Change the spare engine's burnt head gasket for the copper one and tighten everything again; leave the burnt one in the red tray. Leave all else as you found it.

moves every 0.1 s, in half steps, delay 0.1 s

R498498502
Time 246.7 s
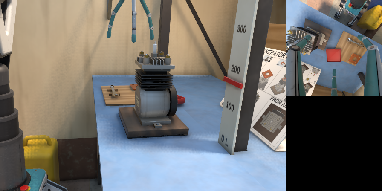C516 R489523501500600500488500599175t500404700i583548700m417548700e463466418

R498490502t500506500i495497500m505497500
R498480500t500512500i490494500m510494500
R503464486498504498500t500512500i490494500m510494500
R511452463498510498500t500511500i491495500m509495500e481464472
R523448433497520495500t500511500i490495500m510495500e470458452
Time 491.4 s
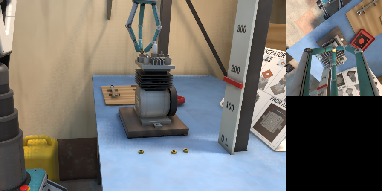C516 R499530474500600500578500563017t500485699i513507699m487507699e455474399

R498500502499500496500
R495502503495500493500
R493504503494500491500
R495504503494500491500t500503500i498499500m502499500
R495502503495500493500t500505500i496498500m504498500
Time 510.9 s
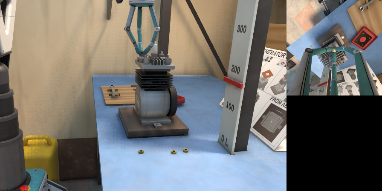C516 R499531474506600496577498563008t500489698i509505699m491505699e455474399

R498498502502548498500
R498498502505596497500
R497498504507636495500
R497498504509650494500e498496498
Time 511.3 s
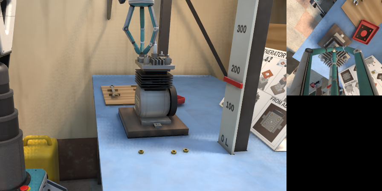C516 R499531474506600496593496537008t500489698i509505699m491505699e455474399

R496498501509654494500
R496498501509654494500
R498498502509654494500
R498498502509656494500
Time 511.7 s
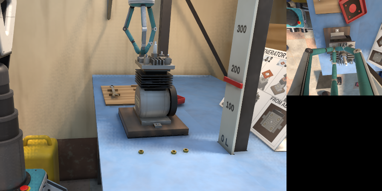C516 R499532474506600496589493454008t500489698i509505699m491506699e455473399

R497498504509656494500e497498495
R497498504509656494500
R497498504509656494500t500510497i485492494
R498498502509656494500
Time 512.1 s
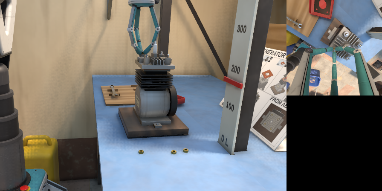C516 R499532474506600496522495403008t500489698i510505699m491506699e454473399

R498498502509656494500
R498498502509654494500e498498498
R498498502507654495500
R498498502509656496500
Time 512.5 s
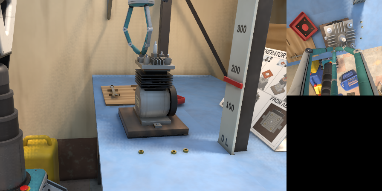C516 R499532474506600497440501420008t500489698i509505699m491505699e454473399

R498498502509656496500
R498498502509656494500e496492497
R498498502507656493500
R498498502507656493500
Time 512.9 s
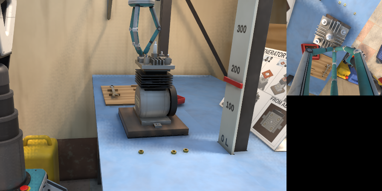C516 R499532474506600497400505495008t500489698i509505699m491505699e454472399

R498498502509656494500
R498498502509656494500
R498498502509654494500
R498498502509646496500t500508497i488494495m511494496e498498498
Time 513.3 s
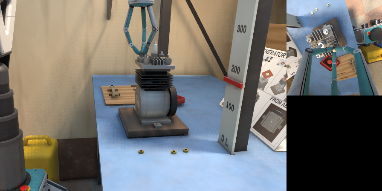C516 R499532474506600496433507573008t500489698i509505699m491505699e454471399

R498498502507606497500t500503499i496498499m504498499
R498498502502562498500t500499500i501500500m499500500
Rt500499500i501501500m499501500
Rt500498500i502501500m499501500
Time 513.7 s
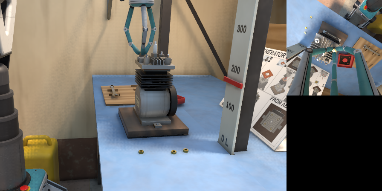C516 R499532474506600496483505598011t500488699i511506699m490506699e454471399

hold
R498496502500492500500
R498492502498450502500
R498490502495404503500t500501500
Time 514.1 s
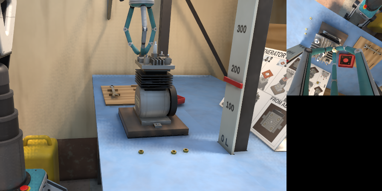C516 R499532474506600496482505598014t500486699i512507699m489507699e454471399

R498490502493368505500t500499500i501501500m499500500
R495492503491354504500m498501500e498500498
R495494503491348504500t500498501i501501500
R495496503491346504500
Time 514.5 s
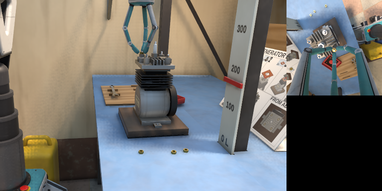C516 R499531474506600496423507563016t500485699i513508699m488507699e454471399

R498498502491344506500i501500500m499500500
R498498502491344506500
R498498502491344506500
R497498504491344504500e498500498
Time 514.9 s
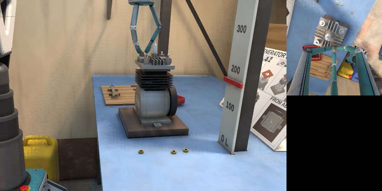C516 R499531474505600496402504481018t500485700i514508699m486508699e454472399

R498498502491344504500
R498496502491344504500
R498498502491346504500
R498498502491346506500
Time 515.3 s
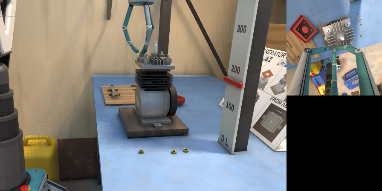C516 R499530474506600496451499413018t500485700i514508699m486508699e454472399

R498498502491344506500
R498496502491344506500
R498498502491344504500
R498498502491344504500e498500498
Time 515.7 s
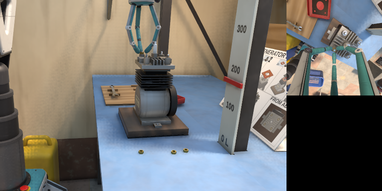C516 R499530474506600496535494407018t500485700i513508699m486508699e455473399

R498498502491344506500
R498496502491346506500
R498498502491346506500
R498498502491346506500t500503500i498499500m502499500
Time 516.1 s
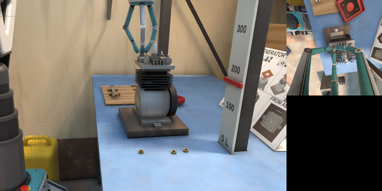C516 R499530474506600496594493467018t500485700i514508699m486508699e455473399

R498502502491344506500t500505500i496498500m504498500
R497504504491352504500t500505500
R497506504493392503500i496498500m504498500e499506496
Rt500504498i496497498m505497498
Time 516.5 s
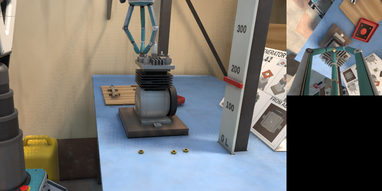C516 R499531474506600496587497549012t500488700i511507699m489506700e455474399

R500502502498476502500t500509496i490494496m512494495
Ri491495496m511494495
R498498502m509494496
hold
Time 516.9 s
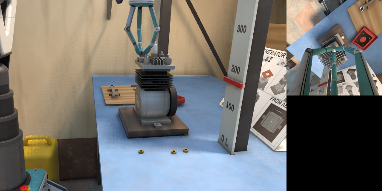C516 R499532474506600496577498563009t500489699i510505699m490506699e455474399

hold
R498498502502548498500
R498498502507598495500
R498498502509636494500e497500495
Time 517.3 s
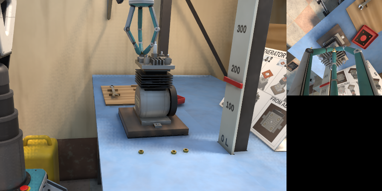C516 R499532474506600496584497554009t500490699i510506699m490506699e455474399

R498498502509650494500i490495496m510494496
R498498502509654494500t500509497i489494495m511493495
R498498502509656496500t500510497i487493495m513492495
R498498502509656494500t500511496i487493494m513491494e497496495
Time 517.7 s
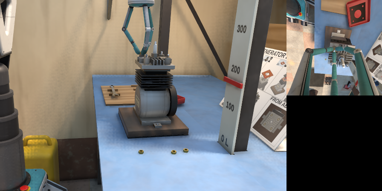C516 R499532474506600496596493474009t500490699i509505699m490506699e455474399

R498498502509656494500
R498498502509656494500
R498498502509656494500
R498498502509656494500
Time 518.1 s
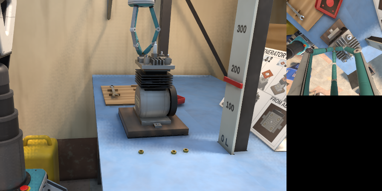C516 R499532474506600497532495405008t500490698i509506699m491505698e455474399

R498498502509656494500e497496495
R498498502509656494500
R498496502509656496500
R498498502509656496500
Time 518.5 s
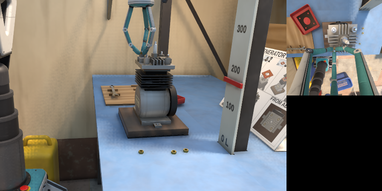C516 R499532474506600497457499410008t500490698i509506698m491505698e454473399

R498498502509656496500
R498498502507656493500e498498498
R496498501507656493500
R496498501507656493500
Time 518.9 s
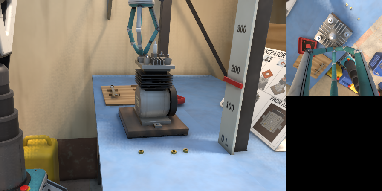C516 R499532474506600496403505475008t500490698i509506698m490505698e454473399

R498498502509656494500e496492497
R498498502509656494500
R498496502509648496500t500508497i491494496m510495496
R497498504507608497500t500503499i497498499m503498499
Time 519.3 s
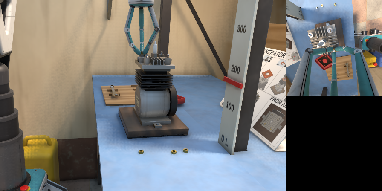C516 R499532474506600496419507558008t500490698i509505698m490505698e454471399

Rt500499500i500501500m499500500
R497496504500524498500t500499500i500501500
Rt500499500i501501500m498500500
R498498502
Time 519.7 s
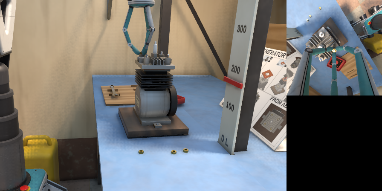C516 R499532474506600496445506583012t500487699i511506699m489506699e454471399

hold
R496498501500500500500
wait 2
Ri499500500
hold
Rt500500499
R498490502
R498478502
R498450502
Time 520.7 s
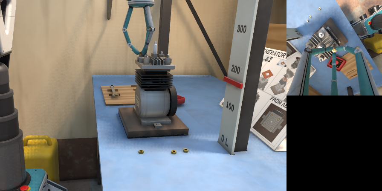C516 R499532474506600496445506583014t500487698i511506699m488506699e454471399

R498420500500496500500t500500501
R500404476500482502500t500498501i501501500m499501500
R502410435497460504500t500498501i502501501m499501501
R503444397497442504500
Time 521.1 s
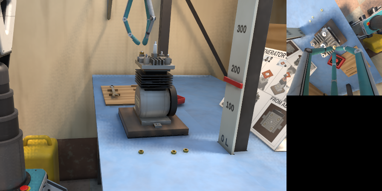C516 R499522473506600496443506582014t500486699i511506699m488506699e454467399

R505492373497430504500i502501501m499501501
R505542371499424504500t500499500
R505580383497422506500
R504606399497422506500
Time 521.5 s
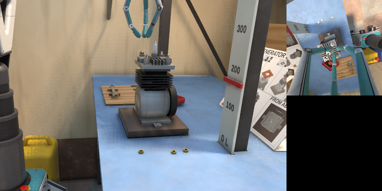C516 R500518455505600497418505557018t500485699i513508700m486508700e446469388

R502620413497422504500
R502628421499422504500e451552448
R502632423499422504500e450544452
R502632425499422504500
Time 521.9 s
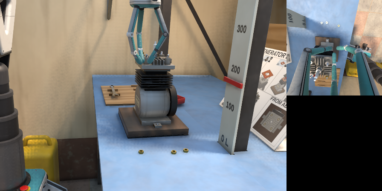C516 R501536439503600498401503517019t500484699i514508700m486508700e437478378

R502632423500422502500
R500632423500422502500
R500632423502422502500
R501630427502424502500
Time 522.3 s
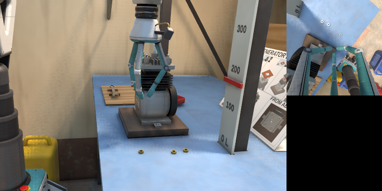C516 R501558427501600499404500473019t500484699i514508700m486508700e431484372

R502622435502430500500
R500604453500444500500
R499578471500466498500
R498548487
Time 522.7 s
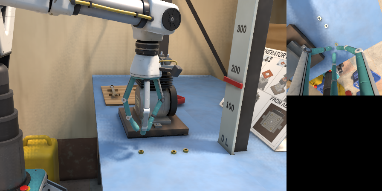C516 R501579416499600500421499438019t500484699i514508700m486508700e427491370

R498524498
hold
R498500502
hold
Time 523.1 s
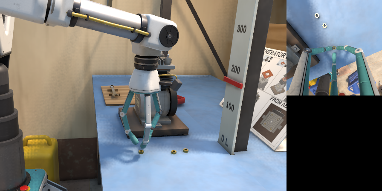C516 R502585414500600500426500433019t500484699i514508700m486508700e426493370

hold
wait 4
R498498502500502500500
R498502502500508500500
R498506502500512500500
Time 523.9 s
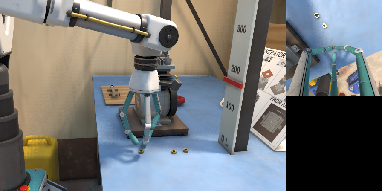C516 R502586414500600500425500433019t500484699i514508700m486508700e426493370

R500510502500514500500
R500510502500516500500
R498510502500516500500
R498510502498514500500
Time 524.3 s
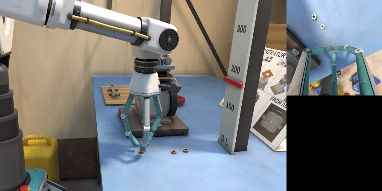C516 R502587414500600500420500440019t500484699i514508700m486508700e427493370

R498510502
R498508502
R498506502500502500500
R498504502
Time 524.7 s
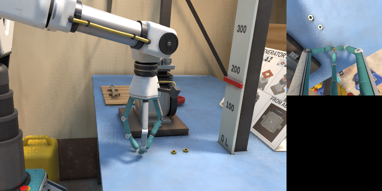C516 R502589414500600500417500444019t500484699i514508700m486508700e427494370

R498504502
hold
R498502502
hold
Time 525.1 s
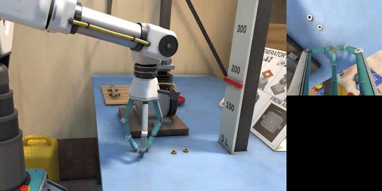C516 R502590414500600500417500444019t500484699i514508700m486508700e427494370

R498502502
R498502502
R498502502
R497502504
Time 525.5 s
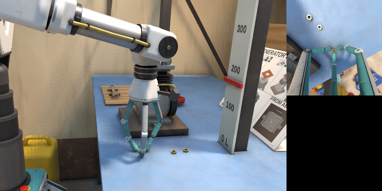C516 R502591414500600500417500444019t500484699i513508700m486508700e427495370

hold
R498504502
R498498502
Rm499500500
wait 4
Rt500504500i496497500m504498500
hold
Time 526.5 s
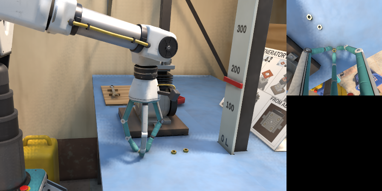C516 R502591414500600500417500444019t500484699i514508700m486508699e427495370

Rt500504500i495497500m504498500
Rt500501500i498499499
Ri497499499m503498499
Rt500502500
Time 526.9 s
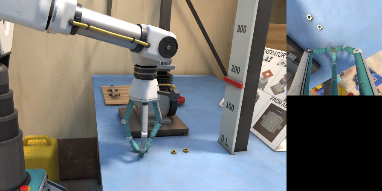C516 R502591414500600500417500444011t500488699i510506699m490506700e427495370

R500494502
R500490502
R500482502i497498499
R498472502
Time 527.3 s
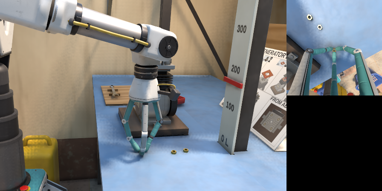C516 R502591414500600500417500444010t500488700i510506699m490506699e427495370

R498470502
Rt500502499
hold
hold
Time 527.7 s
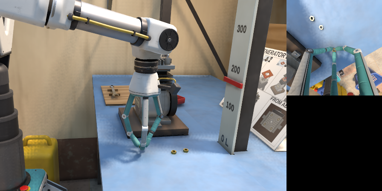C516 R502587414500600500417500444010t500489699i510505699m490506699e427494370

hold
R499486506500488500500
R502470511500474500500
R506442521500448500500
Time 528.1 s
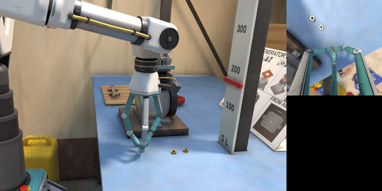C516 R502586414500600500419500441010t500489699i510505699m490506699e427493370

R508416532500424500500
R511388541500400500500
R514372547500384500500
R515362550500374500500
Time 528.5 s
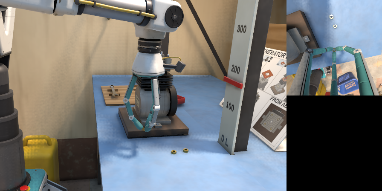C516 R504573419500600500451500413010t500489699i510505699m490506699e428491371

R517358552500368500500e534456525
R517358552500368502500e537454529
R517358554500368502500e539450534
R519362561500368500500
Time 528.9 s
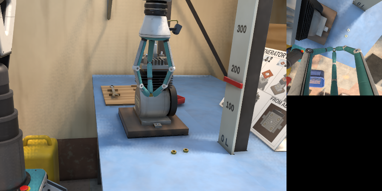C516 R507551427500600500521500402010t500489699i510505699m490506699e434484374

R523370571500366500500
R529382587500366500500
R534394602500366500500
R538408613500368500500
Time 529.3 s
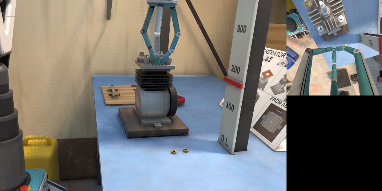C516 R511530438500600500582500443010t500489699i510505699m490506699e442476382

R539424617500372500500
R536462604500390500500
R527502584500414500500
R517528552500448498500
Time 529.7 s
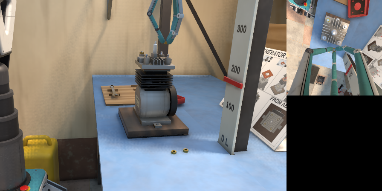C516 R518520456499600500600501508010t500489699i510505699m490506699e453471398

R507534526500474498500
R500526510
hold
hold
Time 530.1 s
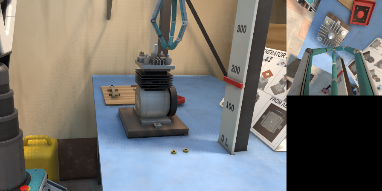C516 R520525461499600500597501524010t500489699i510505699m490506699e456472402

hold
hold
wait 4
R498500502500492500500
R498506502500482500500
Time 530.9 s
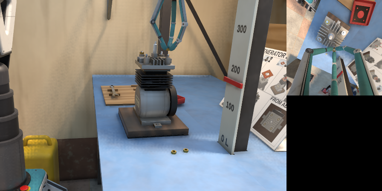C516 R520525461500600500597500524010t500489699i510505699m490506699e456473402

R498510502500476500500
R498512502498474500500
R498510502
R498508502500490498500
